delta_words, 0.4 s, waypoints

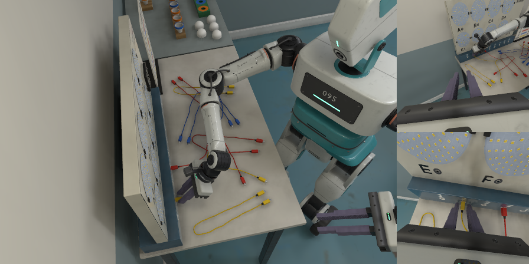R -143 1024 444, -57 82 -10, -19 -1 98, 24. L 265 780 251, -85 50 14, 17 0 99, 24. Base. Camera 1087, -6 81 59, 100 8 0

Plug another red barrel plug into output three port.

R right 49 up 29 away 24 ccw 23 L right 0 B500500500
